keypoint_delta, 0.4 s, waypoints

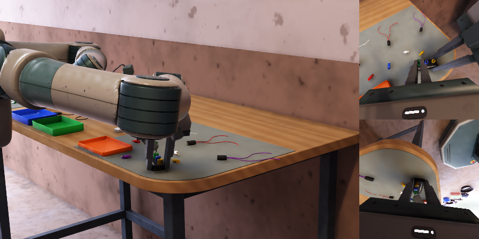R -68 472 1455, -13 85 52, -97 0 -23, 35. L -84 440 1514, 60 79 12, 20 0 -98, 9. Camera 1333, -1 24 97, 100 3 0

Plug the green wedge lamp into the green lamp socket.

R500500500467500492534500508 L502503500495502509499502491
